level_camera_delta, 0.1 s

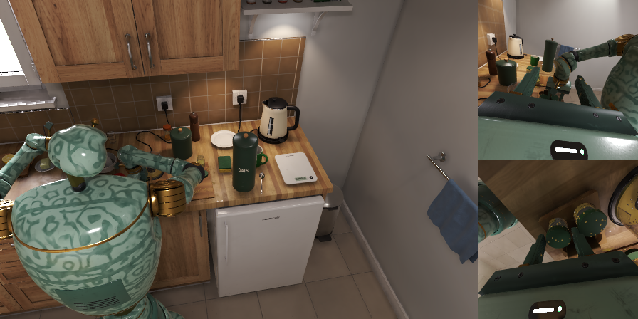R -411 1152 1073, 13 99 -1, 5 0 100, 51. L -613 916 1104, 100 -1 3, 3 -1 -100, 70. Base. Camera 1215, 2 67 74, 100 -2 0

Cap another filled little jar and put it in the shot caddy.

R500500500500500500507 L500500500 B500500500
